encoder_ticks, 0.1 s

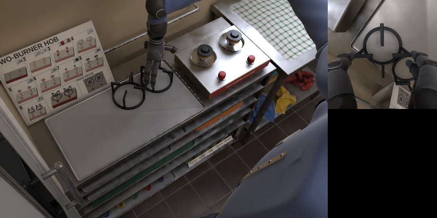R joints 98 34 -119 98 -65 3 35, 779 -209 87, 0 0 -100, -47 88 0, 144, tips 0 -85 176, 15 84 177, -15 80 179. Torso joints 839. Base. Camera 143 457 1229, 34 -40 -85, -71 -70 4
3167,2438,693,3167,1308,2081,2447,144,0,-85,176,15,84,177,-15,80,179,839,0,0,2048

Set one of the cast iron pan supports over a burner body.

3167,2438,694,3167,1307,2081,2447,130,0,-73,181,15,74,181,-15,75,182,840,0,0,2048
